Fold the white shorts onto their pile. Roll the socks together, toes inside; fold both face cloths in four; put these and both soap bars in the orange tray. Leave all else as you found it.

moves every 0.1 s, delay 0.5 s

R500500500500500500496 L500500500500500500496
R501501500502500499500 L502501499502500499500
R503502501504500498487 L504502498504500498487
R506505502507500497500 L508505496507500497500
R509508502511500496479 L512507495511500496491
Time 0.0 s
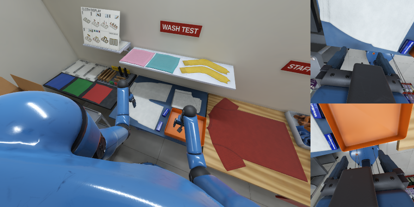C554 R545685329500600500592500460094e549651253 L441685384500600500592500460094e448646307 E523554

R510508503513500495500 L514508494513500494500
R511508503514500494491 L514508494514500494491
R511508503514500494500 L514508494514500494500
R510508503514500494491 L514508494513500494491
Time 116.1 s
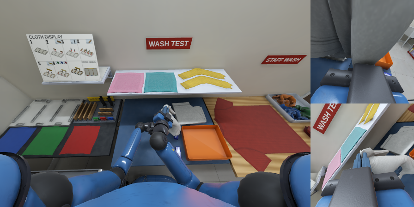C550 R513626347523525594576556466007e547657247 L527679346598514515515500401019e447655262 E500550

hold
L500500499
hold
L501500499
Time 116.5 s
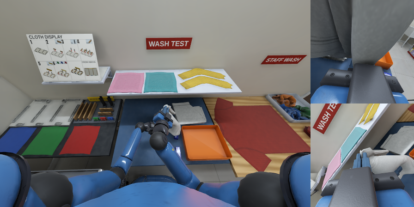C550 R513626347523525594576556466007e547657247 L527679346598514515515501401018e447655262 E500550

hold
hold
L500500500
hold
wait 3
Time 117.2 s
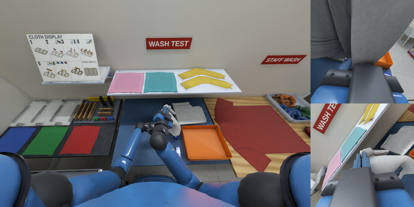C550 R513626347523525594576556466007e547657247 L528679346598514515515501401018e447655262 E500550

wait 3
R499499500500500501500 L492500501500499502500
R500499500500500503500 L484501502500498505500
R500500500500500505500 L476502502500497507500
R500501500500500506500 L471501503500496509500
R500501500499500506500 L469501503500495511500
R501502500499500507500 L468501504501495512500
R502503500499500507500 L470500504501495512500
R502503500499500507500 L473500503501495512500
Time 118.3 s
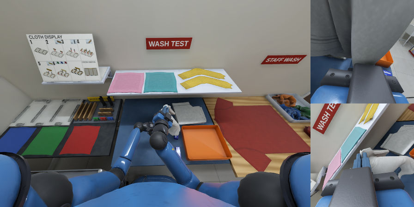C550 R513626347523526594574558466007e547657247 L524679347597518516516501401018e446656261 E500550

R502503501499500507500 L476500503502494512492
R502503501499501507500 L478499503502494512492
R502504501498501507500 L480497503503494512492
R502505501498501507500 L481497503504493512500
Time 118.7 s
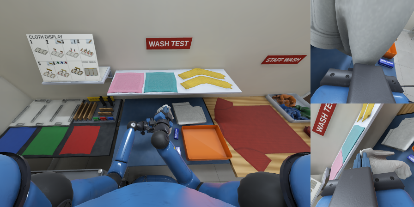C550 R513627347520529594568565465006e547657247 L510680348591534523523505403018e444657256 E500550

R503505501499501507500 L481497502504493512500
R503505501499500507500 L482496502504494512500
R502505501498500507500 L484495502503494512500
R503506501498501507500 L485495503504494512500
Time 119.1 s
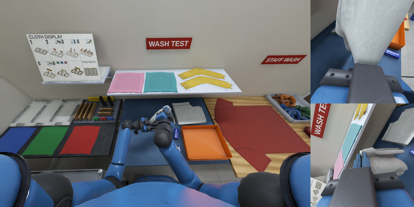C550 R514629348517533593561571464006e547657246 L499680350581550531529512405017e443657252 E500550

R503506502498501508500 L485494503505494512500
R502506502498501508500 L485493503506495512500
R503506501498501507500 L485492503507495512500
R503506501498500507500 L486491503507495512500
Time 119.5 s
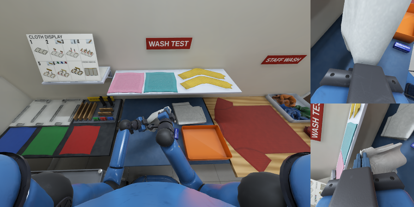C550 R515632349514537592552576461006e548657246 L490679351567561542535524409016e442657248 E500550

R503506501498500508500 L487490503506495512500
R503506501498501508500 L487489504506496512500
R503506501498501507500 L488488504507496512500
R502506502498500507500 L489487504507496511500
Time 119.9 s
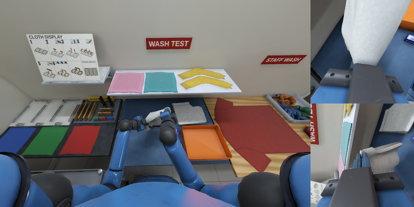C550 R516635350510542590542580458006e549657245 L484676353550569552537537415016e442657246 E500550

R502505502498500508500 L490486503507496512500
R503505501498500508500 L491486503507497512500
R503505501498500507500 L492486503507498512500
R502505501498500507500 L493484503507498513500
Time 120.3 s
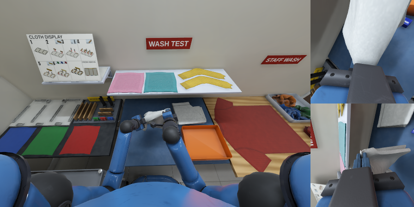C550 R517638350506546589533583455006e550657244 L477672354533572562535551422016e442657245 E500550

R502505501498501508500 L494483503507498513500
R503505501498501508500 L494482503506499513500
R503505501498500507500 L495482503506499512500
R502504501499500506500 L496483502506499510500
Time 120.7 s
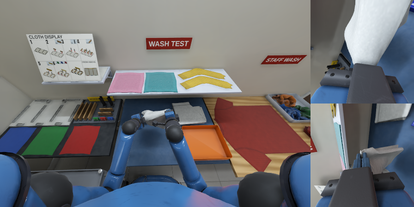C550 R519640351501549587523585452006e550657243 L473667356517569570529565429016e442657244 E500550

R501503500499500505500 L497487501505499509500
R501502500499500504500 L498490501504499507500
L499494501
hold
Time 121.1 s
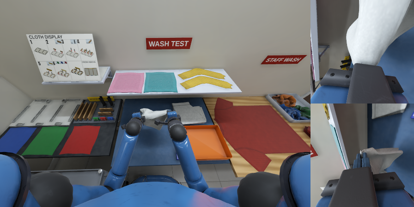C550 R520643352495552586512585449006e551657242 L470659357502564577516576437016e442657245 E500550

hold
hold
hold
hold
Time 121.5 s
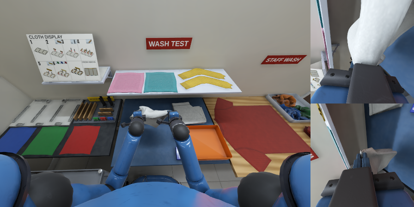C550 R520644352491553585506585448006e551657241 L468654358492558581507582443016e443657247 E500550

hold
hold
hold
hold
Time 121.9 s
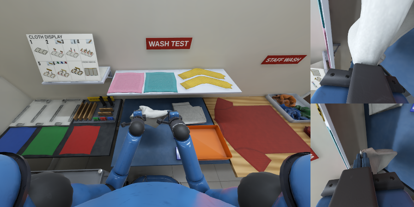C550 R520645352491553585505585448006e551657240 L468653358492557582506582443016e443657247 E500550

hold
hold
hold
hold
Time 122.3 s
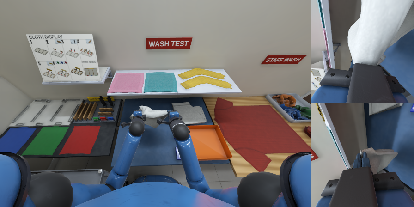C550 R520645352491553585506585448006e551657241 L468653358492557582507582443016e443657247 E500550

hold
hold
hold
hold
hold
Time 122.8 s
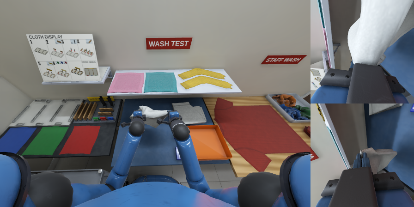C550 R520645352491553585506585448006e551657241 L468653358492557582507582443016e443657247 E500550

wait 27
R500495498501500497500 L502498499499500497510
R499490497501500494500 L505497498499501494533
R498484496502500491500 L506495497500501491500
R497481496503500489500 L506495495499501489540
R497480495503500487500 L506495494499501487540
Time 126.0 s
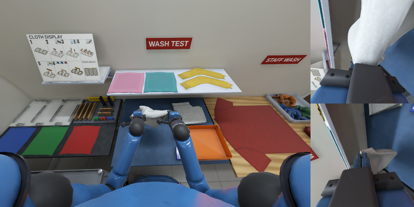C550 R520645352491553585506585448006e551657241 L468653358492557582507582443016e443657247 E500550

R498480495503500486500 L504497493498501485540
R499482495503500488500 L500499491496502485530
R498483494502500491500 L496500488495503486518
R498484494502500492500 L492499486495503487500
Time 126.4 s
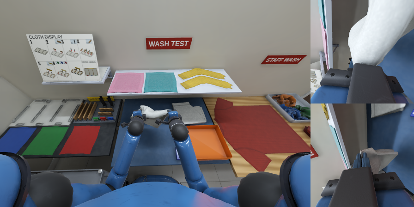C550 R520641351495552585513585449006e550657243 L470652358497559581513580442028e443657247 E500550

R498484494502500492500 L488499484495504487500
R498486494502499491500 L484500482495504486500
R497487494502499491500 L482500482495503486503
R498488495502500492490 L483499484495504487500
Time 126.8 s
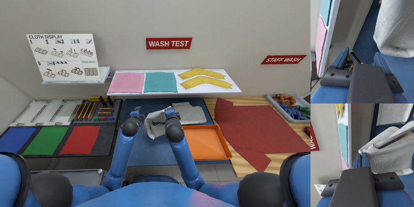C550 R519632349505548588530583453006e548657247 L472651355512561578529573439085e442657245 E500550

R499490496502500492500 L486499486495504487500
R500493497502500491500 L489499489495504486500
R501495498502500492500 L492500492495504487500
R501497499502499495500 L495500496494506488500
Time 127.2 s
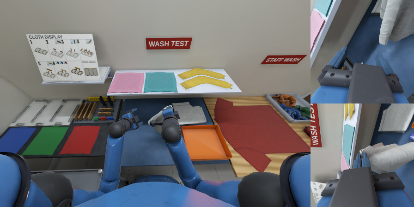C550 R518626347511545589541579455006e545657250 L466651348529563572539561431089e441657238 E500550

L498501498494508489500
L499504499494509491500
R499499500 L499505500493510491500
L500506501493510490500
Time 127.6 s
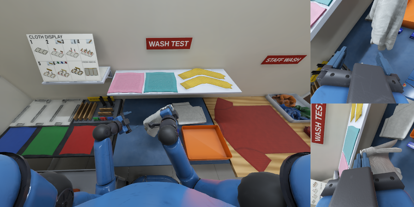C550 R517622345516541590552574457005e543657251 L460651341546560565547546424092e443657236 E500550

L500508503494510491500
L500508504494509491500
L500508504495508492500
L501506504496507494500
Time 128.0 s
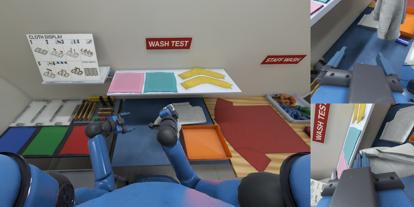C550 R518621345517539591555572458005e544657251 L458651340563556554544531416092e443657242 E500550

L501504504497505496500
L501502502498502498500
hold
L500500499500500500500
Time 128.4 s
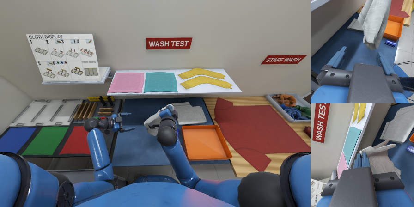C550 R517621345517539591555572458005e544657251 L458655341578551537534516407092e440657251 E500550

hold
R500499500
hold
hold
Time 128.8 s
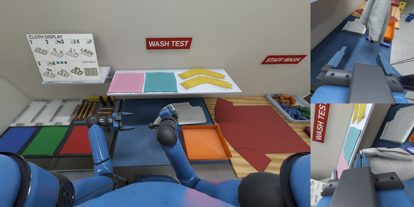C550 R517621345517539590555572458005e544657251 L459657343584547529528509404092e437656256 E500550

hold
hold
hold
hold
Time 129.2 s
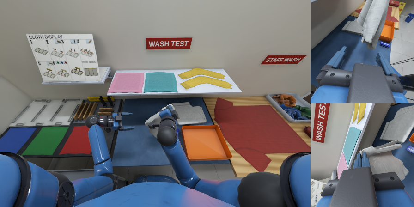C550 R517621345517539591555572458005e544657251 L459657343584546529528509404092e437656256 E500550

hold
hold
hold
hold
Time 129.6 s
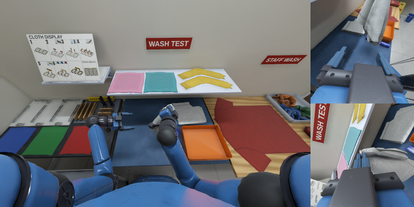C550 R518621345517539591555572458005e544657251 L459657343584547529528509404092e437656256 E500550

hold
hold
hold
hold
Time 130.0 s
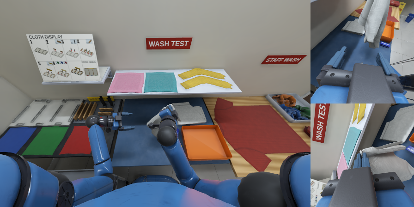C550 R518621345517539590555572458005e544657251 L459657343584547529528509404092e437656256 E500550

hold
hold
hold
hold
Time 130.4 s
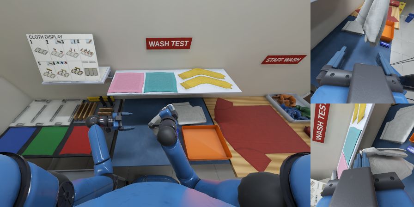C550 R517621345517539591555572458005e544657251 L459657343584547529528509404092e437656256 E500550

hold
hold
hold
hold
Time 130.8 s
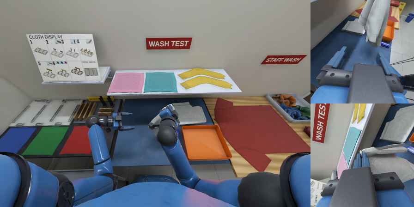C550 R518621345517539590555572458005e544657251 L459657343584547529528509404092e437656256 E500550

hold
hold
hold
hold
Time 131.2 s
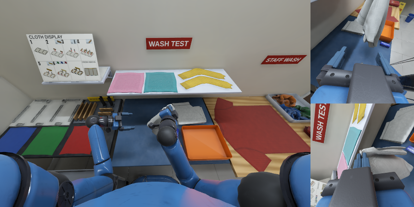C550 R518621345517539591555572458005e544657251 L459657343584547529528509404092e437656256 E500550

hold
hold
hold
hold
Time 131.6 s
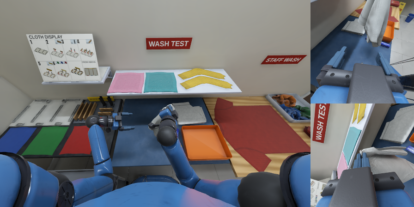C550 R517621345517539590555572458005e544657251 L459657343584547529528509404092e437656256 E500550

hold
hold
hold
hold
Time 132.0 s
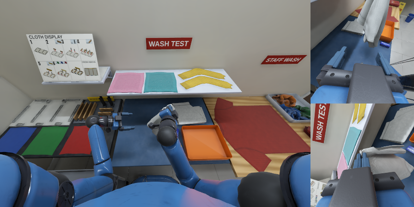C550 R518621345517539591555572458005e544657251 L459657343584547529528509404092e437656256 E500550

hold
hold
hold
hold
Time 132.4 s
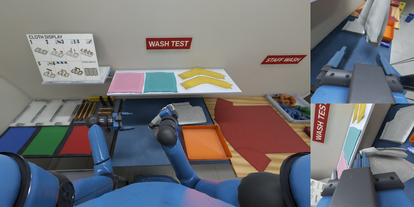C550 R517621345517539591555572458005e544657251 L459657343584547529528509404092e437656256 E500550

hold
hold
hold
hold
